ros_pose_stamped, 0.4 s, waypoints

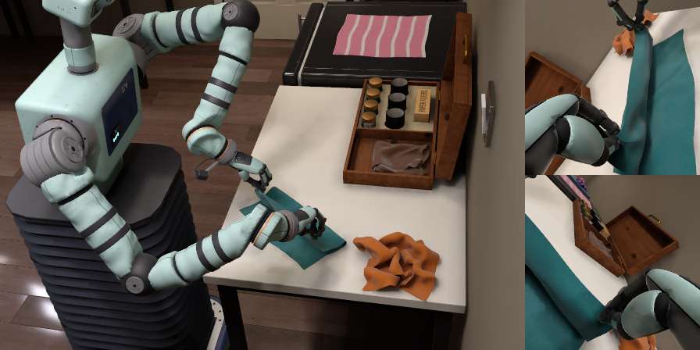R 565 -129 71, 22 25 -94, 52 79 33, 0, tips 10 46 99, 16 39 102, 4 48 105. L 407 19 69, 12 14 -98, -99 -4 -13, 0, tips 11 -45 99, 17 -47 105, 2 -45 104. Base. Camera 773 -1150 1087, -23 75 -62, 97 21 -10
right_pose: {position: {x: 0.5648, y: -0.1289, z: 0.0709}, orientation: {x: 0.290, y: 0.942, z: 0.152, w: 0.071}}
right_gripper: {position: 0.0000}
right_thumb: {thumb_x: 0.0101, thumb_y: 0.0457, thumb_z: 0.0991}
right_index: {index_x: 0.0162, index_y: 0.0392, index_z: 0.1020}
right_middle: {middle_x: 0.0039, middle_y: 0.0479, middle_z: 0.1051}
left_pose: {position: {x: 0.4067, y: 0.0186, z: 0.0691}, orientation: {x: -0.721, y: 0.686, z: 0.005, w: 0.093}}
left_gripper: {position: 0.0000}
left_thumb: {thumb_x: 0.0114, thumb_y: -0.0450, thumb_z: 0.0988}
left_index: {index_x: 0.0173, index_y: -0.0466, index_z: 0.1049}
left_middle: {middle_x: 0.0021, middle_y: -0.0449, middle_z: 0.1041}
base: {forward: 0.0000, left: 0.0000, turn_left: 0.000}

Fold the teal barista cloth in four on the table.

right_pose: {position: {x: 0.5503, y: -0.1461, z: 0.0447}, orientation: {x: 0.288, y: 0.934, z: 0.191, w: 0.090}}
right_thumb: {thumb_x: 0.0161, thumb_y: 0.0597, thumb_z: 0.0910}
right_index: {index_x: 0.0168, index_y: 0.0292, index_z: 0.0966}
right_middle: {middle_x: 0.0042, middle_y: 0.0382, middle_z: 0.1000}
left_pose: {position: {x: 0.3913, y: 0.0025, z: 0.0437}, orientation: {x: -0.720, y: 0.684, z: 0.006, w: 0.117}}
left_thumb: {thumb_x: 0.0159, thumb_y: -0.0588, thumb_z: 0.0908}
left_index: {index_x: 0.0165, index_y: -0.0284, index_z: 0.0958}
left_middle: {middle_x: 0.0036, middle_y: -0.0372, middle_z: 0.1000}
base: {forward: 0.0002, left: -0.0002, turn_left: -0.001}
